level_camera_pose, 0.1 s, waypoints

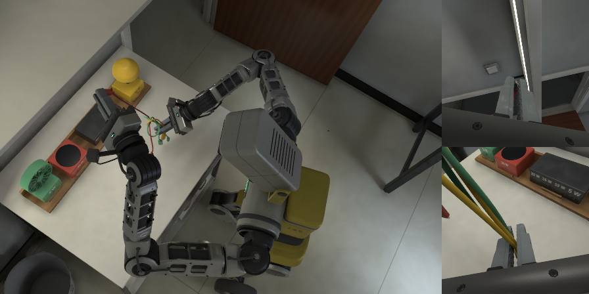R -56 1369 666, -73 64 -24, -33 -2 95, 6. L -175 889 513, -54 -5 84, 40 -90 20, 7. Base. Camera 1516, 11 91 41, 99 -12 0
R486842417427564476467498595006 L456722378446495584540410520007 B500500500

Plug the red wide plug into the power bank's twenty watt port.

R490844419425562477469498595006 L454719373446494584537409518000
